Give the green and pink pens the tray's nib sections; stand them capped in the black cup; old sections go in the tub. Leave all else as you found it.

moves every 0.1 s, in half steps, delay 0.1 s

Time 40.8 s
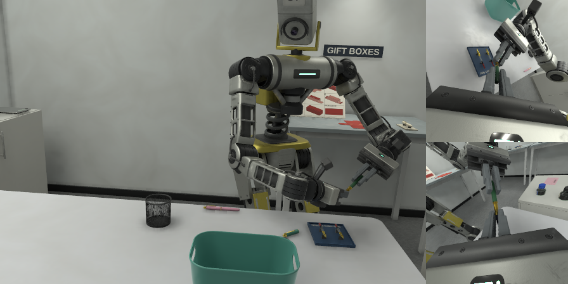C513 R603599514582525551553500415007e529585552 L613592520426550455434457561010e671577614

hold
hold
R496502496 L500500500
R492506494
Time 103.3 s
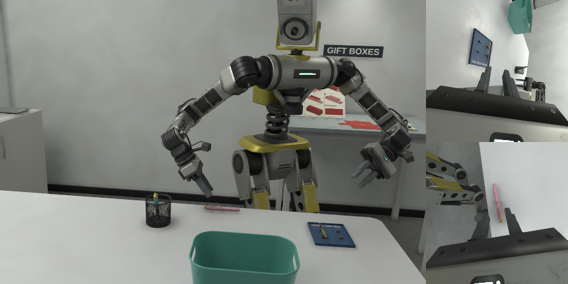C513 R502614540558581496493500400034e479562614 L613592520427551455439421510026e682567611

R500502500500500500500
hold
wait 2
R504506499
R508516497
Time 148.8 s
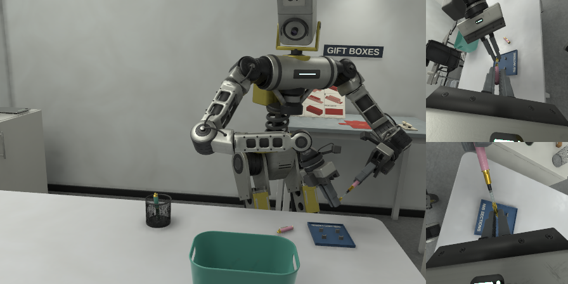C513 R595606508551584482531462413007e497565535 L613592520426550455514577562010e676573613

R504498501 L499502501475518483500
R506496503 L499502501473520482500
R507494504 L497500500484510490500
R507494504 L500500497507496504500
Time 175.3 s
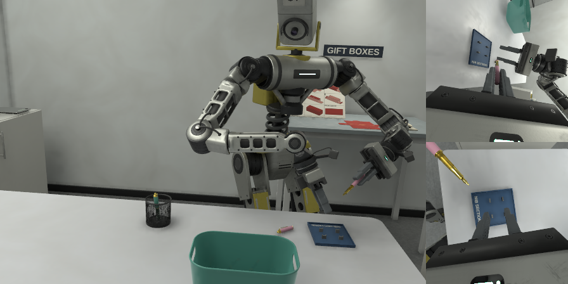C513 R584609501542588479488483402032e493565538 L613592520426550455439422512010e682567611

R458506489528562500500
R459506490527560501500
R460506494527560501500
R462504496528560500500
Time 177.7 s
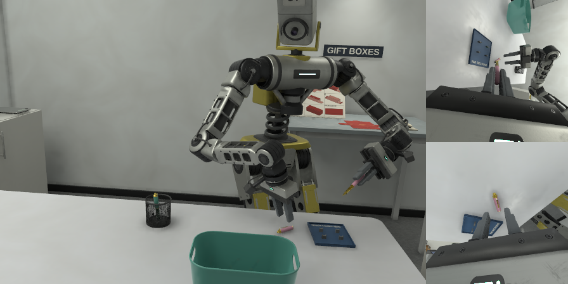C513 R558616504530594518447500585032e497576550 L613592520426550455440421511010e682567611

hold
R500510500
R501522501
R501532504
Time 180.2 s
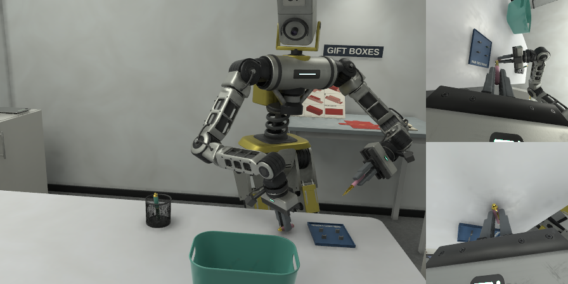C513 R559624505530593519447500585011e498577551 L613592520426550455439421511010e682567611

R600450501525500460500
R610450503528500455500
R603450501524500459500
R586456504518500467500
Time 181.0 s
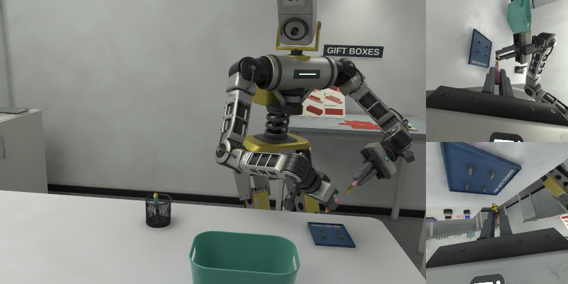C513 R592606507564565540447500585011e518580545 L613592520426550455439421511010e682567611

hold
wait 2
R500500500
R501498501
R504496501e508504503
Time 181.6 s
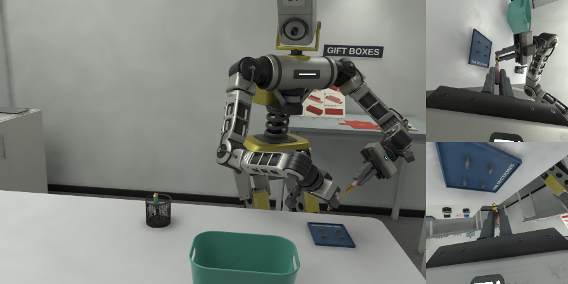C513 R594606508565565540447500585011e518581545 L613592520426550455439421511010e682567611

R508496503
R510494504
R510494504
R508494506
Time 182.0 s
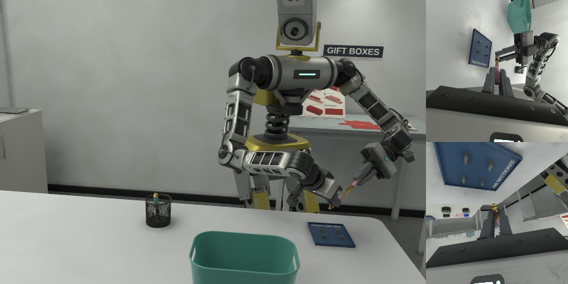C513 R595604509565565540447500585011e520581545 L613592520426550455440421511010e682567611

R508494506
R507496504
R506496503
hold
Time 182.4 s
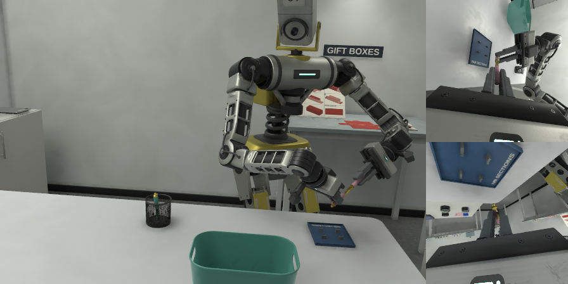C513 R597603510565565540447500585011e521581545 L613592520426550455439421511010e682567611

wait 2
R501500501
R503500500
R504498501
R506496503
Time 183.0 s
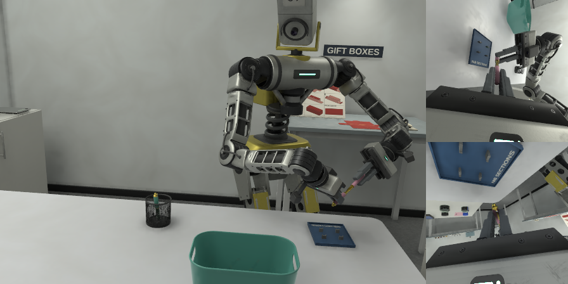C513 R598603510565565540447500585011e521581545 L613592520426550455439421511010e682567611

R507494504
R507494504
R507496504501500499500
R508498503501498496500
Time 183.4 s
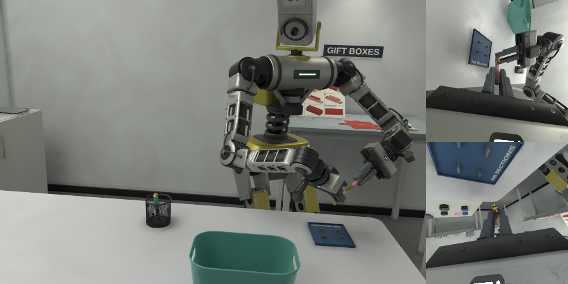C513 R599602511565565540447500585011e522582545 L613592520426550455439421511010e682567611

R508500503501496493500
R508500503501496493500
R507498504501498496500
R508496506
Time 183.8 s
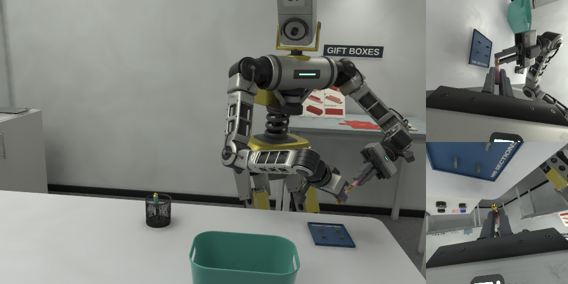C513 R601602511566562542445502583011e523582545 L614592520427550454439421511010e682567611

R508496506
R508496506
R507494504500502503500
R506492506497502506500
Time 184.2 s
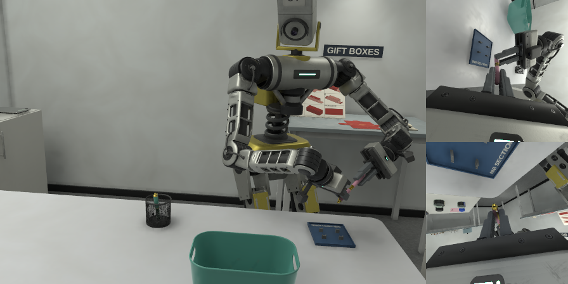C513 R602601512566561543445502583011e524582545 L614592520427551454439421511010e682567611

R504492504496504507500
hold
hold
hold
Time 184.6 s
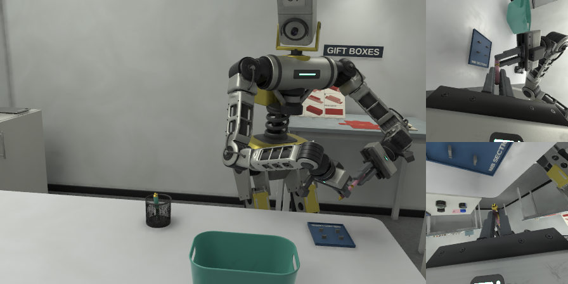C513 R603599513565564540446501584011e523582546 L613592520426550454440421511010e682567611

hold
R504498504
R510494507
R513492510 L500500500
R514490508
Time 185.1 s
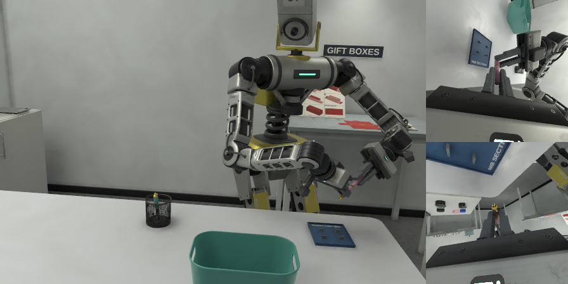C513 R604599514565564540446501584011e524582546 L613592520426550455439421511010e682567611

R517488511
R518486513501498499500
R520486514
hold
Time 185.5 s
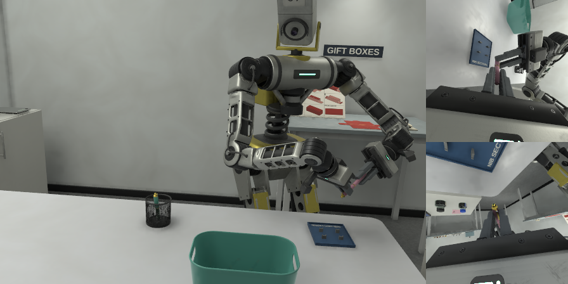C513 R605598514564566539447501585011e525582545 L615591520426550455440421511010e683567612

R507496507
R497502500
R492506494
R490508493
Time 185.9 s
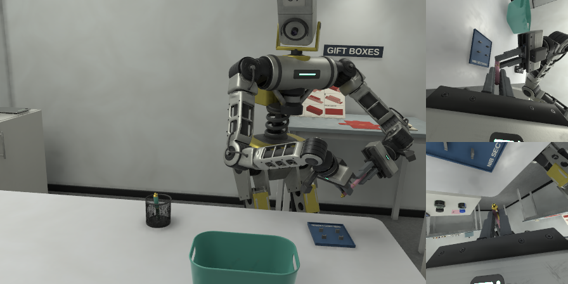C513 R605598514564566540446501584011e524582545 L614592520426550455439421511010e682567612

R492506494
hold
hold
hold
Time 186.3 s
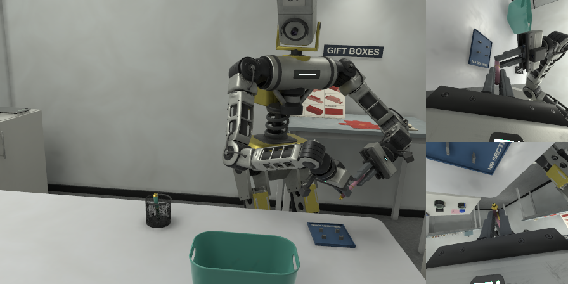C513 R604599514564565541446501584011e524582545 L613592520427551455439422511010e682567611

L500500500500500500500
hold
hold
hold
L500500500
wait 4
L501500501500500500516
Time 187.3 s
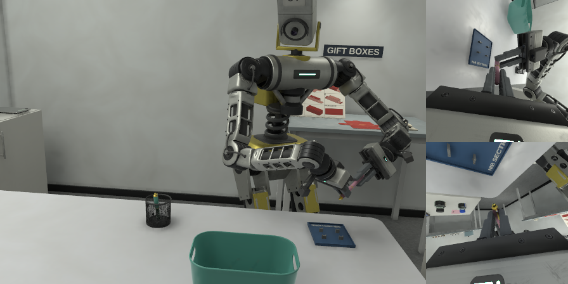C513 R604599514564565541446501584011e524582545 L613593520427551455439422511010e682567611

hold
hold
hold
Re492496494
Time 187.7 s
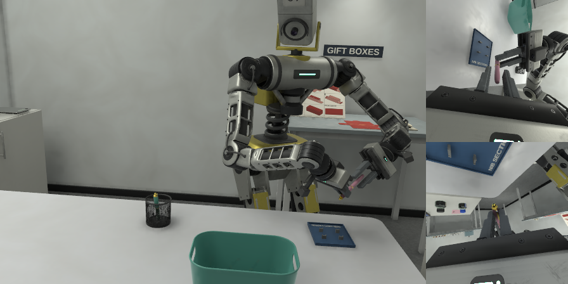C513 R603599513565565541446501584011e523582545 L613593520427551455439422511026e682567611

Re475488483
Re466480475
Re463476472
R499500499e467476476
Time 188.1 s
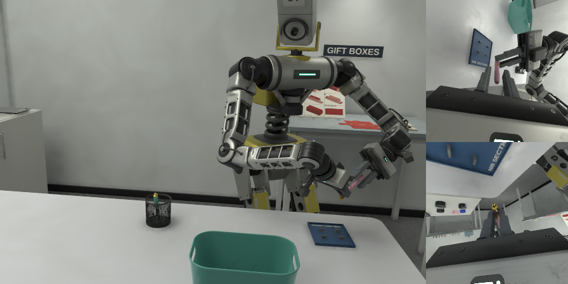C513 R603599513564565541446501584011e517578540 L613593520427551455439422511026e682567611

R492506494e479486487
R482512490
R469520483
R455522480499500501500
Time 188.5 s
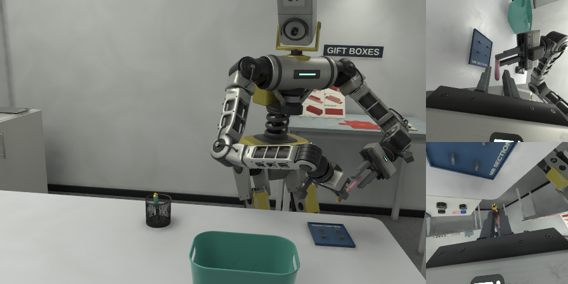C513 R601601512565565541446501584011e514576539 L613593520427551455439422511026e682567611

R439512490492498506500
R426496509483494509500
R411476527475492514500
R401462537470490518500
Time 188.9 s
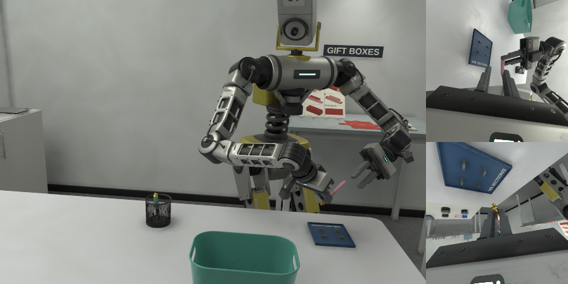C513 R584601512559573534443507582011e499572542 L613593520427551455439422511026e682567611

R394454535466488520500
R388454524465488521500e402438527
R387456506463488523500
R385462485463488523500
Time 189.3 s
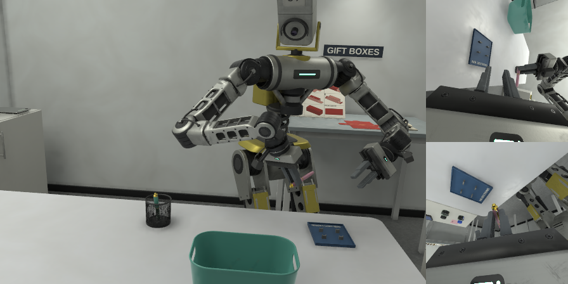C513 R560592517544588517435519574011e478559548 L613593520427551455439422511026e682567611

R385466462465488521500
R390470452469488520500e442424533
R398474455472490517500e459452541
R407480461473492516500e473488550
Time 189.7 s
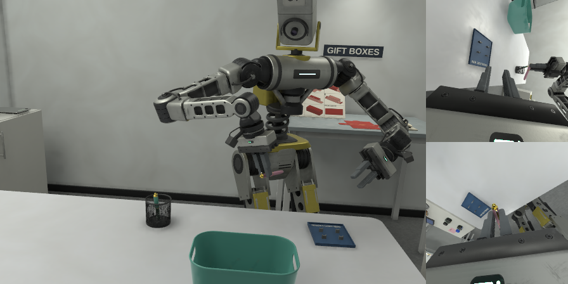C513 R537585509531595497426525562011e465543555 L613593520427551455439422511026e682567611

R401482466473492516500
R385482470472492517500
R374484479470492518500
R368486490470494518500
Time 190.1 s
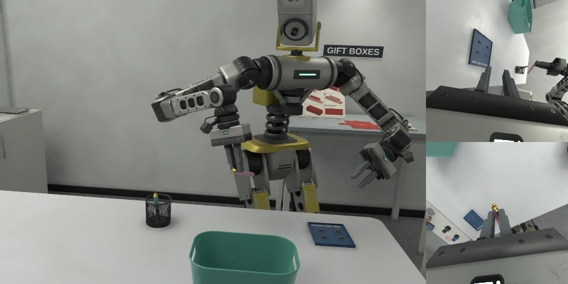C513 R514581502520596479419529551011e463550570 L613593520427551455439422511026e682568611

R370488503470494518500
R371490513470492518500e517528605
R374492524470492518500
R378494537467492518500
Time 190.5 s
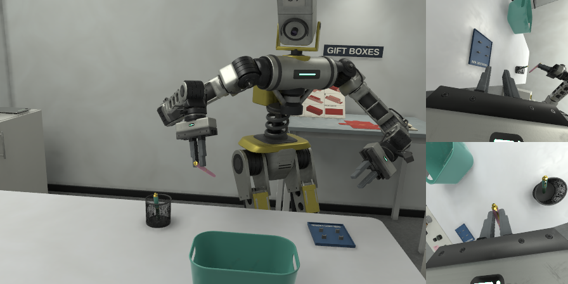C513 R490578504511592461413528541011e465555586 L613593520427551455439422511026e682567611

R391498550463490520500
R407498562459488524500
R436502572453486527500
R472506576451484530500
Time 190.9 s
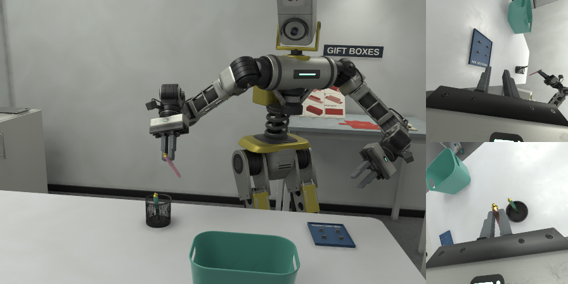C513 R468577515502578437406523526011e477561612 L613593520427551455439422511026e682567611

R504510566452486528500
R526512554458488526500e640512572
R521510535469490517500e593494551
R501506521483494511500e538484530
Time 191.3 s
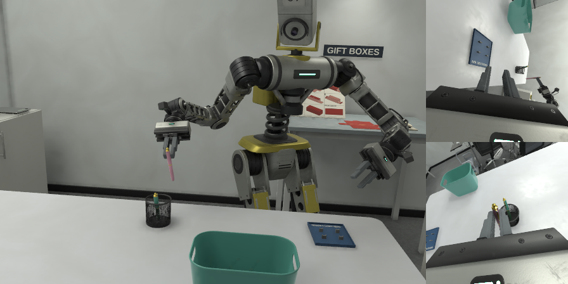C513 R469579529496553415401510511011e507566633 L613593520427551455439422511026e682567611

R490504510493498504500
R489502506
R493500501e500508492
hold
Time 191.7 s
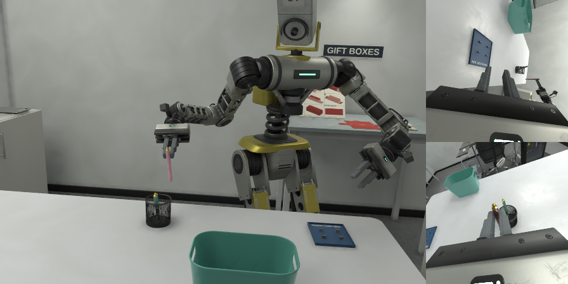C513 R468580531496548412401508509011e512564637 L613593520427551455439422511026e682567611

hold
R500500500
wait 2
R497500489
R497500475
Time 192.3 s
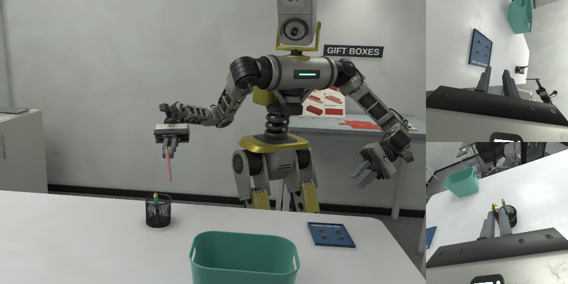C513 R467580530496548412401508509011e512566636 L613593520427551455439422511026e682567611

R497502455
R496504439
R494510435
R496520442
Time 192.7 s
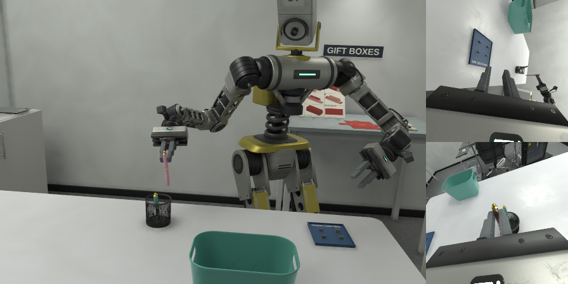C513 R466581518496548412401508509011e504570628 L613593520427551455439422511026e682567611

R497536458
R497548472
R499556484
R500560494
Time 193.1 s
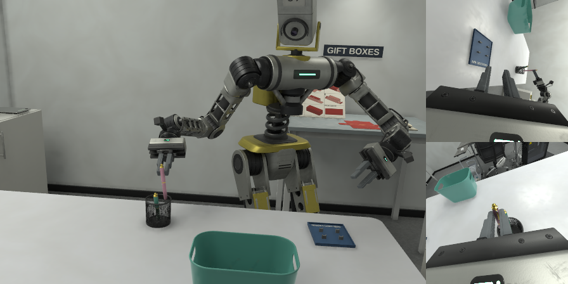C513 R466589511496548412401508509011e503574622 L613593520427551455439422511026e682567611

R500560500
R500554500
R500542500
R501532501
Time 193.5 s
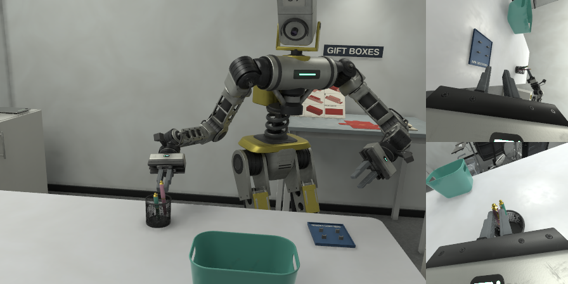C513 R466601511496548412401508509011e506576621 L613593520427551455439422511026e682567611

R500520500
R500510500
R500504500
hold
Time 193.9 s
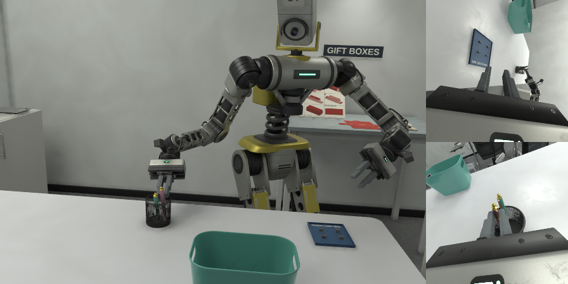C513 R466605511496548412401508509011e507577620 L613593520427551455439422511026e682567611

hold
R500502500500498500513
hold
hold
hold
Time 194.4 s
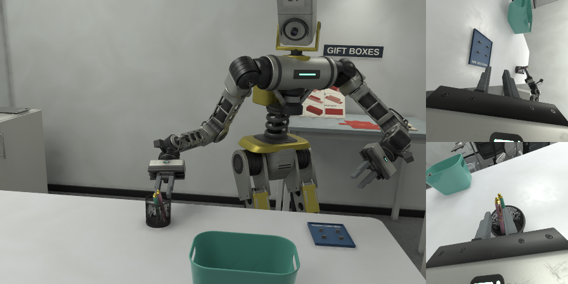C513 R466605511496548412401508508024e507577620 L613593520427551455439422511026e682567611

R500496503
R499490510
R500482520
R503474531
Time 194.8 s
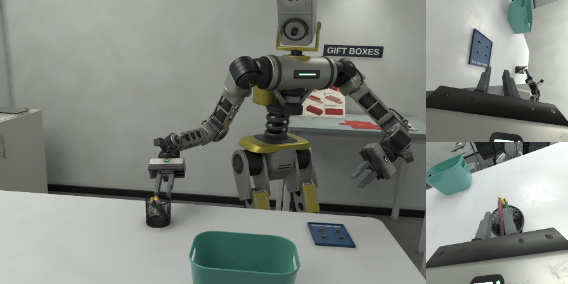C513 R466603513496548412401508508024e507576622 L613593520427551455439422511026e682567611

R503468540
R503464545
R501460549
R501458555
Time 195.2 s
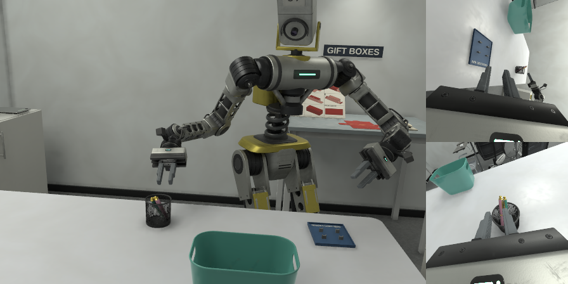C513 R467595523496548412401508509024e509570631 L613593520427551455439422511026e682567611

R501460558
R503462557500500500500e521458544
R503466548
R501476535
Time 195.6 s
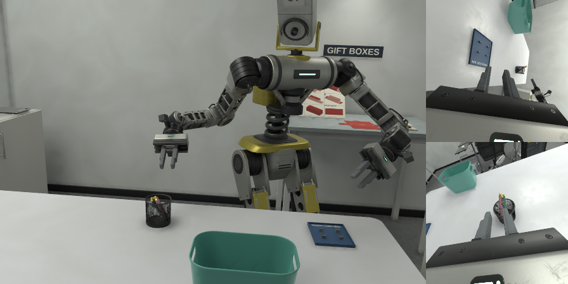C513 R467587535496548412401508509024e514562640 L613593520427551455439422511026e682567611

R500488520
hold
R500498500
hold
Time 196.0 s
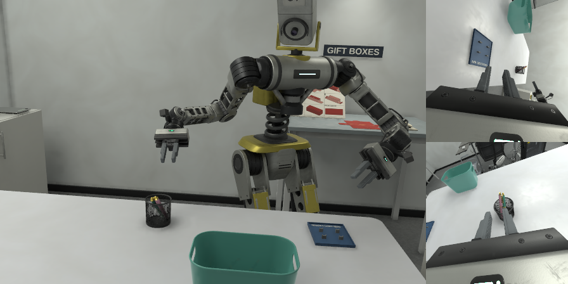C513 R467585537496548412401508509024e515560641 L613593520427551455439422511026e682567611

hold
hold
hold
hold
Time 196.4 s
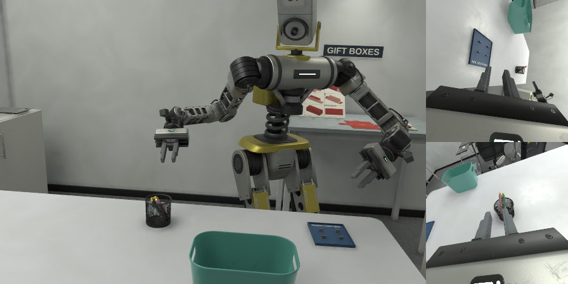C513 R467585537496548412401508509024e515560641 L613593520427551455439422511026e682567611

hold
hold
hold
hold
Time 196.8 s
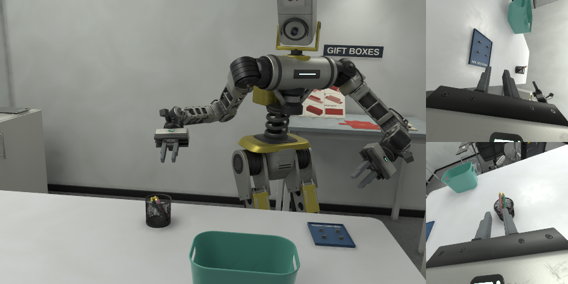C513 R467585537496548412401508509024e515560641 L613593520427551455439422511026e682567611

done
